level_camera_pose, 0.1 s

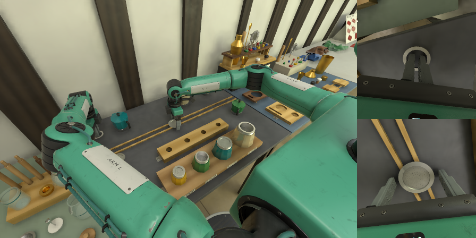R -19 598 629, 0 100 0, 34 0 -94, 86. L -417 607 554, 0 100 -1, -14 1 99, 8. Base. Camera 619, 0 68 74, 100 0 0
R495650407500600500534500406086 L396652388500600499486501599008 B500500500

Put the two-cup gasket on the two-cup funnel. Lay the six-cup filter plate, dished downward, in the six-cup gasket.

R495650407500600500534500406062 L396652388500600499486501599020
